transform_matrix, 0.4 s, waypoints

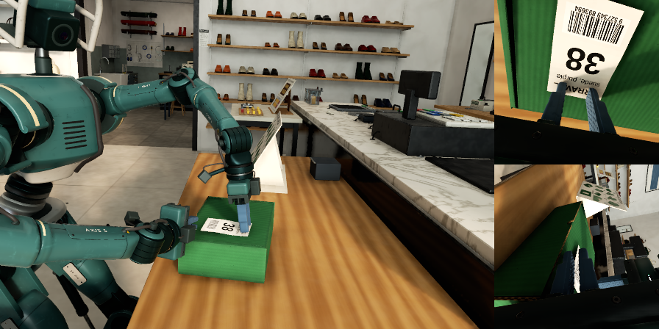R 417 -86 104, 22 95 -20, 6 20 98, 8. L 544 -61 100, 15 -1 -99, 5 100 0, 29. Base. Camera 597 -916 484, -6 96 -26, 100 8 5
right matrix: -0.974 0.057 0.221 0.417 0.228 0.197 0.953 -0.086 0.011 0.979 -0.205 0.104; gripper: 0.008
left matrix: -0.987 0.053 0.149 0.544 0.053 0.999 -0.006 -0.061 -0.149 0.002 -0.989 0.100; gripper: 0.029
base: 0.000 0.000 0.000

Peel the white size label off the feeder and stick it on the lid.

right matrix: -0.974 0.059 0.219 0.409 0.227 0.196 0.954 -0.127 0.013 0.979 -0.204 0.158; gripper: 0.048
left matrix: -0.988 0.054 0.147 0.516 0.054 0.999 -0.004 -0.064 -0.147 0.004 -0.989 0.113
